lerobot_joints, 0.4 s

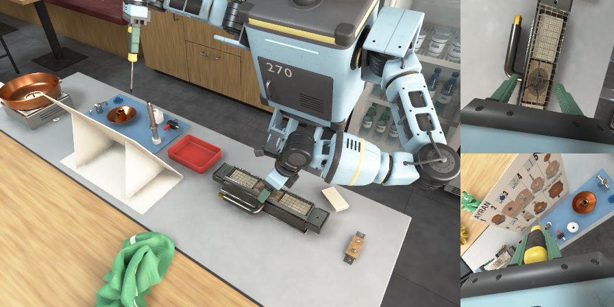R joints 145 83 -88 122 100 -101 -111, 394 -408 380, 32 1 -95, -46 -87 -17, 29. L joints 79 42 -74 117 -108 76 -20, 407 99 69, -1 -34 -94, -100 0 1, 76. Torso joints 439. Base. Camera 1006 387 802, -60 -43 -67, -57 82 -1
{"right_j1.pos": 145.3, "right_j2.pos": 83.0, "right_j3.pos": -88.3, "right_j4.pos": 121.8, "right_j5.pos": 99.8, "right_j6.pos": -101.5, "right_j7.pos": -111.1, "right_grip.pos": 26, "left_j1.pos": 79.5, "left_j2.pos": 41.6, "left_j3.pos": -74.0, "left_j4.pos": 117.0, "left_j5.pos": -108.1, "left_j6.pos": 75.7, "left_j7.pos": -19.7, "left_grip.pos": 69, "t1.pos": 438.7, "forward.pos": 0.0, "left.pos": 0.0, "turn_left.pos": 0.0}

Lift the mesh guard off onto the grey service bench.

{"right_j1.pos": 145.3, "right_j2.pos": 83.0, "right_j3.pos": -88.3, "right_j4.pos": 121.8, "right_j5.pos": 99.8, "right_j6.pos": -101.5, "right_j7.pos": -111.1, "right_grip.pos": 0, "left_j1.pos": 78.8, "left_j2.pos": 41.1, "left_j3.pos": -74.5, "left_j4.pos": 116.5, "left_j5.pos": -109.1, "left_j6.pos": 75.2, "left_j7.pos": -19.7, "left_grip.pos": 33, "t1.pos": 438.7, "forward.pos": 0.0, "left.pos": 0.0, "turn_left.pos": 0.0}
